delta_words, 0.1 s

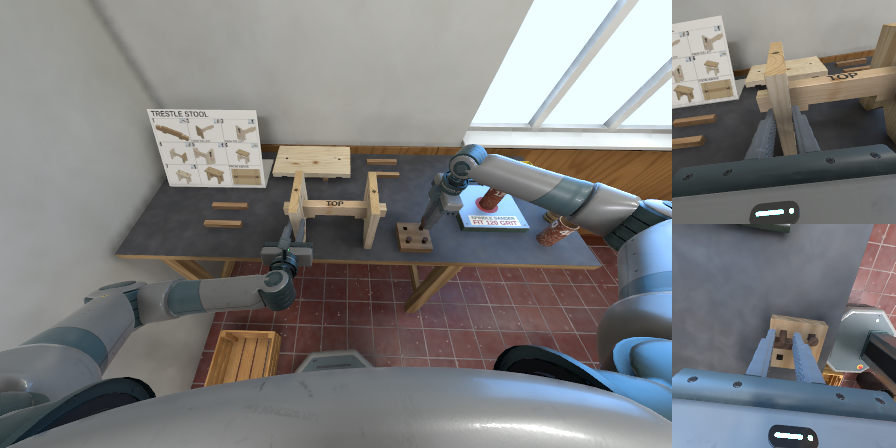R 317 627 462, -7 100 1, -4 0 -100, 29. L -125 578 419, 2 32 95, 100 0 -2, 26. Base. Head -4 54. Camera 702, 0 81 59, 100 0 0

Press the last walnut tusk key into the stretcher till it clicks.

R left 1 up 33 away 1 close 10 L right 0 tipaway 0 close 11 B500500500
